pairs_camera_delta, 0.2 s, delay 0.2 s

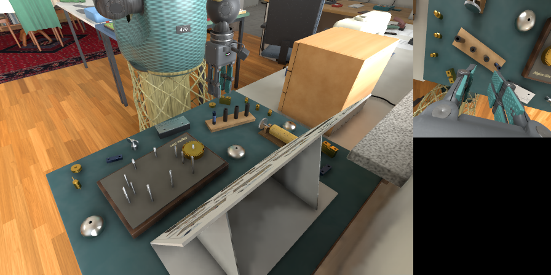R 42 -160 716, 0 76 65, -76 42 -50, 36. Base. Camera 470, -1 -76 -65

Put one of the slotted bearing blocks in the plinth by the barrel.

position x=+25 y=-36 z=+49 rotation rx=+0.3 ry=-13.6 rz=-11.8 | base forward=+0 left=+0 turn_left=+0.0
